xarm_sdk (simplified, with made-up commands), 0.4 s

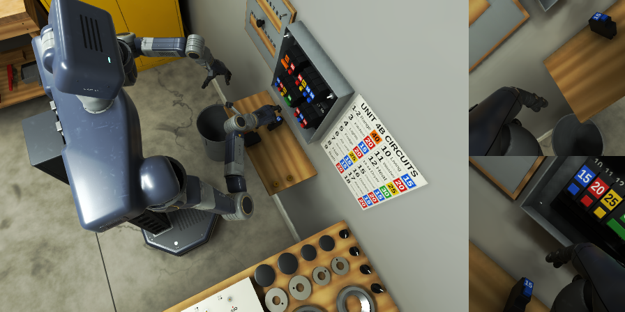R 570 23 988, 41 5 -91, 90 14 41, 96, tips 15 -12 123, 24 106 124, 6 106 125, -10 41 66, -22 39 60. L 431 259 1027, -21 0 -98, -98 3 21, 96, tips 15 12 123, 23 -104 125, 6 -106 125, -10 -40 66, -22 -39 59. Base. Camera 141 -443 1989, 20 34 -92, 90 -44 3
right.set_servo_cartesian([569.5, 22.5, 987.5, 155.9, 0.5, 98.3])
right.set_gripper_position(850)
right.move_thumb(14.8, -12.1, 123.0)
right.move_index(24.1, 105.6, 124.4)
right.move_middle(6.3, 106.4, 125.3)
right.move_ring(-9.8, 40.6, 65.8)
right.move_little(-21.6, 38.9, 59.5)
left.set_servo_cartesian([431.0, 258.8, 1026.7, 167.9, -0.1, -91.7])
left.set_gripper_position(850)
left.move_thumb(15.1, 12.3, 123.0)
left.move_index(23.4, -104.3, 124.8)
left.move_middle(6.2, -106.3, 125.1)
left.move_ring(-10.0, -40.2, 65.8)
left.move_little(-21.7, -39.3, 59.2)
base.move(0.0, 0.0, 0.0)

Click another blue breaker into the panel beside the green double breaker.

right.set_servo_cartesian([573.7, 30.0, 971.2, 160.0, 0.0, 98.7])
right.move_thumb(14.8, -12.2, 123.2)
right.move_index(24.0, 105.6, 124.5)
right.move_middle(6.2, 106.5, 125.2)
right.move_ring(-9.9, 40.8, 65.6)
right.move_little(-21.4, 38.9, 59.6)
left.set_servo_cartesian([430.9, 258.8, 1026.8, 167.9, -0.1, -91.7])
left.move_thumb(15.3, 12.4, 122.7)
left.move_index(23.4, -106.3, 124.5)
left.move_middle(6.1, -106.8, 124.9)
left.move_ring(-10.0, -40.2, 65.9)
left.move_little(-21.4, -39.3, 59.3)
